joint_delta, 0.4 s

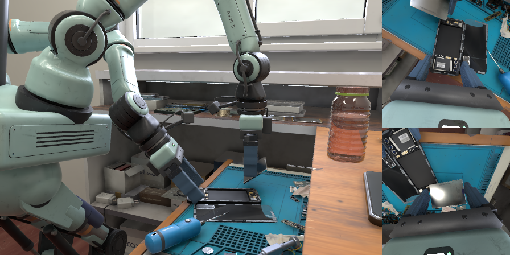R joints 36 24 -31 119 41 21 -23, 106 -513 64, 5 -2 -100, 98 21 4, 85. L joints -54 92 33 93 46 -51 104, 7 -415 24, 24 -60 -76, -93 -37 0, 73. Torso joints 260. Camera -588 -654 290, 90 38 -20, 39 -92 1

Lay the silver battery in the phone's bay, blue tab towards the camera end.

R352532376520241474428493 L500500500500500500500492
